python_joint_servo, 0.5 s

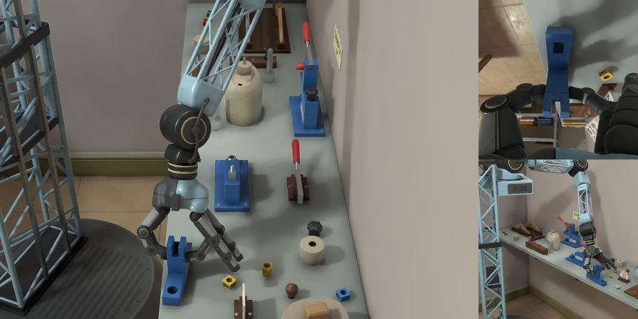R joints -20 93 -37 110 -31 -23 35, 529 -271 57, 10 -42 -90, 97 25 -1, 30, tips 0 -30 157, 30 120 161, 0 23 159, -30 120 161. Torso joints 862. Base. Camera 1033 -1218 1136, -29 74 -61, 93 37 1
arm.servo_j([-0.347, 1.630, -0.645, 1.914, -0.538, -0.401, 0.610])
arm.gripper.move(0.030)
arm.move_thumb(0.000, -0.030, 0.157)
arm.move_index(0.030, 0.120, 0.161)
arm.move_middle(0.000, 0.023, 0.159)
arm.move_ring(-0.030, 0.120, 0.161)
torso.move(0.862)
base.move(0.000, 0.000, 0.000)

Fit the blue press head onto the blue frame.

arm.servo_j([-0.315, 1.518, -0.607, 1.959, -0.562, -0.308, 0.645])
arm.gripper.move(0.015)
arm.move_thumb(0.000, -0.015, 0.151)
arm.move_index(0.030, 0.106, 0.171)
arm.move_middle(0.000, 0.000, 0.147)
arm.move_ring(-0.030, 0.106, 0.171)
